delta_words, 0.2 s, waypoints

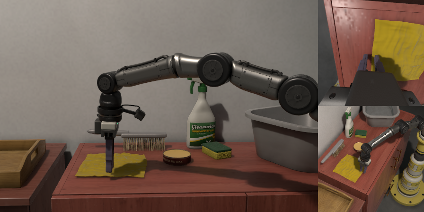R -135 354 966, -3 100 5, -1 -5 100, 18. Camera 1213, 0 18 98, 100 -1 0

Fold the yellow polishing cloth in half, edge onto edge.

R left 1 down 5 away 3 tipaway 0
